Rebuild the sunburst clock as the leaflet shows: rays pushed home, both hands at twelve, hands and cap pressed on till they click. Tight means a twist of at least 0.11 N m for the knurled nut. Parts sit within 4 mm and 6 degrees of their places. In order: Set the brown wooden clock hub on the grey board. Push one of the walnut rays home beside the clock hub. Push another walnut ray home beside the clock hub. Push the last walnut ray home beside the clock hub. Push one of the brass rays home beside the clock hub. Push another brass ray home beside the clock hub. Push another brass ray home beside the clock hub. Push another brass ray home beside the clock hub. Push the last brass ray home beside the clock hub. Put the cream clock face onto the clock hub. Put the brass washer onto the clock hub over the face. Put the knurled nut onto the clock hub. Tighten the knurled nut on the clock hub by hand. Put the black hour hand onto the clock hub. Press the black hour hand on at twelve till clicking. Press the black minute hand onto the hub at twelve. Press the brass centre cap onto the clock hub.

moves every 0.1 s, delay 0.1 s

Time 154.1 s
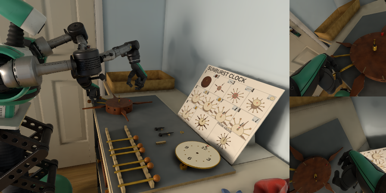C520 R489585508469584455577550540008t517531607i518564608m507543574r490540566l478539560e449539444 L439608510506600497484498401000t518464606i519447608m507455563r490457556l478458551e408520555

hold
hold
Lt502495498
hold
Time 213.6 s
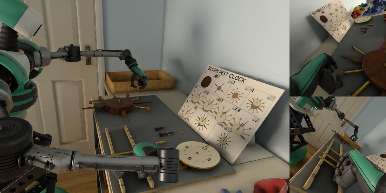C520 R500609382489593535472463589000t517537605i519553608m506544572r490540564l479539558e435561337 L495595535490596476408500539007t517469607i518437608m507456574r490460566l479461560e395549560

R500486499t501504499m500500497r500500497l501501498
R500483500m500500497l500500498
R500482501m500500497r500500497l500500498
R500483500
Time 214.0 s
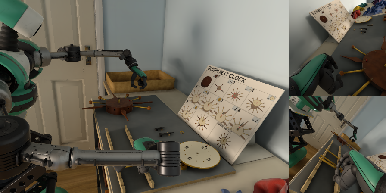C520 R500604382489593535472463589000t518536606i519553608m506544569r491540561l479540555e434560336 L495595535490596476408500539007t517469607i518437608m507456574r490460566l479461560e395549560

R500490500t500504498m500500497r499500497l500501498
hold
Rm500500497r500501498l500501498
hold
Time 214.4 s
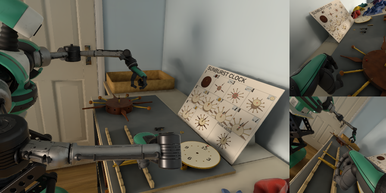C520 R500600382489593535472463589000t518536606i519553608m506544565r490540558l478541553e434559336 L495595535490596476408500539007t517469607i518437608m507456574r490460566l479461560e395549560

hold
R499499508499502500500m500501498r499501499l500501499
R499499519498505500500
R499499533496510500500
R499500545495514499500r500502499
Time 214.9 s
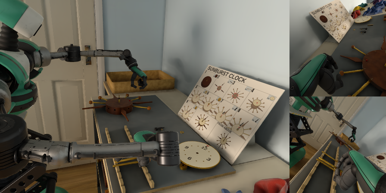C520 R500600385490593534475464590000t518536606i519553608m506545563r490542556l478542552e433559335 L495595535490596476408500539007t517469607i518437608m507456574r490460566l479461560e395549560

R498500554494517499500e495493495
R498499559493519499500
R499499562493519499500
R499499563493519499500
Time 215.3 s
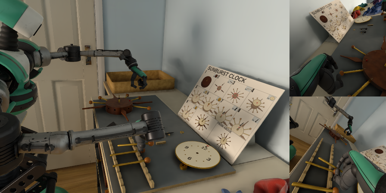C520 R500600406497596527496473596000t518536606i519553608m506545562r490543556l478542551e432557333 L495595535490596476408500539007t517469607i518437608m507456574r490460566l479461560e395549560

R499499563493519499500
R499498563493520499500
R499498564494520500500e527501527
R499498564494520501500e531498534
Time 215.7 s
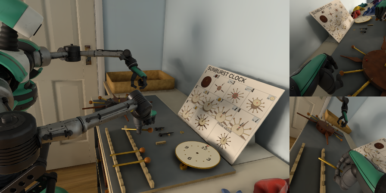C520 R500601430502599517521483596000t517536606i519553608m506545562r490543556l478542551e438559339 L495595535490596476408500539007t517469607i518437608m507456574r490460566l479461560e395549560

R500499563494519502500
R500499563494519502500
R500499562494519501500
R500500559493519501500
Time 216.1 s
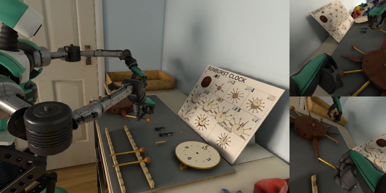C520 R501601459501600507549494587000t517536606i519553608m506545562r490543556l478542551e454559361 L495595535490596476408500539007t517469607i518437608m507456574r490460566l479461560e395549560

R500506548494516501500e518498551
R500513535496511500500e511500538
R500518518498506500500
R500517506
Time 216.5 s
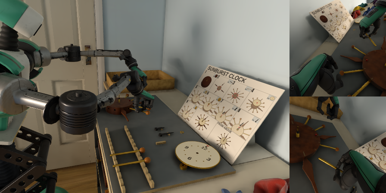C520 R501603475499600500564500577000t517536606i519553608m506545562r490543556l478542551e460558375 L495595535490596476408500539007t517469607i518437608m507456574r490460566l479461560e395549560

R501509501
hold
R499500500
hold
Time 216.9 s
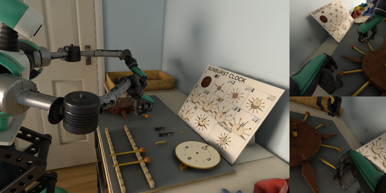C520 R501608477499600500566501575000t517536606i519553608m506545562r490543556l478542551e460560377 L495595535490596476408500539007t517469607i518437608m507456574r490460566l479461560e395549560

hold
hold
R500499501502501502500
R500499501504501504500
R500499502506501506500
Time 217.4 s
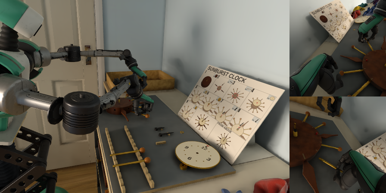C520 R501608477498600501566501575000t517536606i519553608m506545562r490543556l478542551e460560377 L495595535490596476408500539007t517469607i518437608m507456574r490460566l479461560e395549560

R500499502506500505500
R497499503504500504500
R495500504
hold
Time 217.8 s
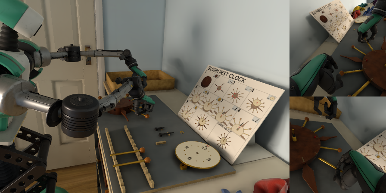C520 R501608478491599508566500575000t517536606i519553608m506545562r490543556l478542551e459562376 L495595535490596476408500539007t517469607i518437608m507456574r490460566l479461560e395549560

hold
hold
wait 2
R499499501499500499500
R499498502
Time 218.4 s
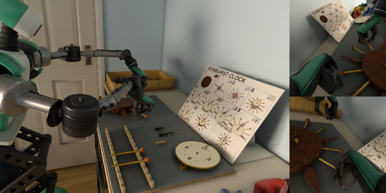C520 R500608479491599508567500575000t517536606i519553608m506545562r490543556l478542551e460562377 L495595535490596476408500539007t517469607i518437608m507456574r490460566l479461560e395549560

R497498503
R496499503
R494500505
R493500506
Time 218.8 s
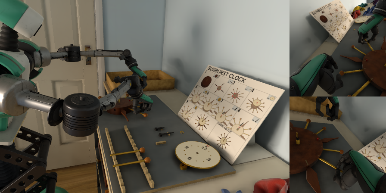C520 R499607480492599507567500575000t517536606i519553608m506545562r490543556l478542551e460562377 L495595535490596476408500539007t517469607i518437608m507456574r490460566l479461560e395549560

R491500508
R490499508
R491499507
R494499504
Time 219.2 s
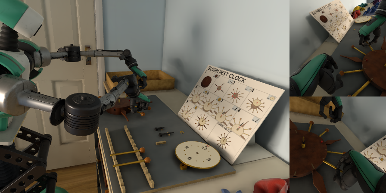C520 R495607484492599507566500575000t517536606i519553608m506545562r490543556l478542551e460562379 L495595535490596476408500539007t517469607i518437608m507456574r490460566l479461560e395549560

R497500502
hold
hold
hold
